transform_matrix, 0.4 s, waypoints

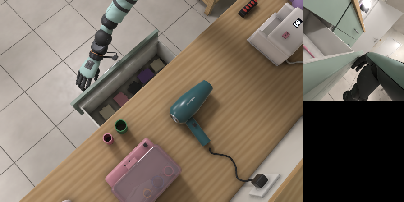R 57 -395 114, 10 -34 -93, 28 -89 36, 67, tips 15 6 124, 24 87 125, 5 88 125, -14 88 122, -36 86 110. Camera 520 -515 1297, -16 22 -96, 70 71 4
matrix: 0.954 0.280 0.105 0.057 0.299 -0.890 -0.344 -0.395 -0.003 0.360 -0.933 0.114; gripper: 0.067; thumb: 0.015 0.006 0.124; index: 0.024 0.087 0.125; middle: 0.005 0.088 0.125; ring: -0.014 0.088 0.122; little: -0.036 0.086 0.110

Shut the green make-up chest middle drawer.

matrix: 0.876 0.448 0.177 0.143 0.482 -0.817 -0.317 -0.399 0.002 0.363 -0.932 0.114; gripper: 0.069; index: 0.024 0.089 0.126; ring: -0.015 0.088 0.122; little: -0.037 0.088 0.110
